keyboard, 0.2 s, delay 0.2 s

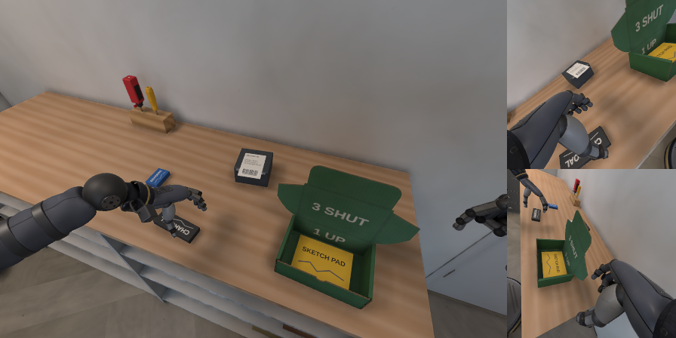R 397 365 185, -16 98 -7, -42 0 91, 48, tips 15 4 124, 15 89 126, 6 44 74, -10 40 66, -21 39 60. L -173 523 337, 19 98 -9, -60 4 -80, 83, tips 15 2 125, 21 -96 125, 4 -95 125, -13 -96 121, -28 -94 107. Base. Camera 618, 0 71 71, 100 0 0

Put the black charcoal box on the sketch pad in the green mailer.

R> x1 L> a13 f4 w6 q2 little 1 -1 0
